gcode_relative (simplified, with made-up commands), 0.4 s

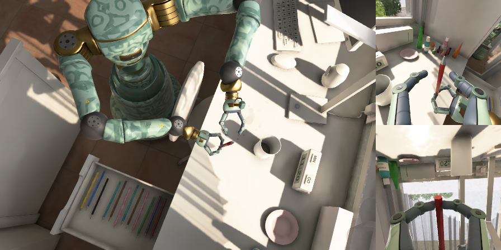R 563 127 281, 74 62 -24, -64 77 0, 5, tips 0 -8 84, 0 8 84. L 548 154 398, 85 -37 -37, -31 -93 22, 29, tips 0 21 96, 0 -20 96. Camera 657 -57 1189, -23 12 -97, 46 89 0

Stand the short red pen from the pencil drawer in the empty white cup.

T1 G91 G1 X1.3 Y2.6 Z0.0 A0.0 B-0.3 C0.0 S0.0
T2 G91 G1 X-0.4 Y-0.3 Z-0.1 A-0.2 B-0.1 C0.0 S29.3
